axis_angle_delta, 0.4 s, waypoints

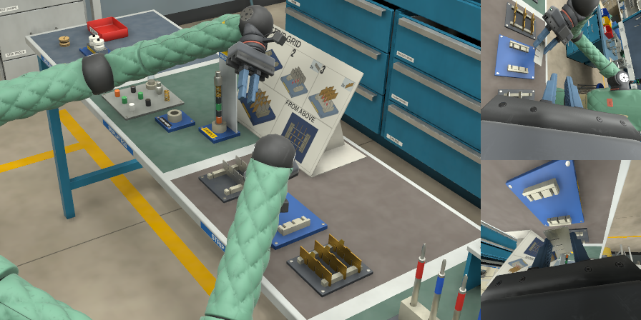R 790 -270 124, 29 55 -79, -96 11 -27, 35. L 822 -107 275, -49 -68 -55, -83 16 54, 16. Camera 108 -1406 1026, 40 75 -53, 88 -47 0

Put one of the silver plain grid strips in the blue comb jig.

right position: -1.9 1.5 2.8; rotation: -0.26 -0.95 0.19 17.6; gripper: 2.5
left position: 0.0 -0.1 -0.1
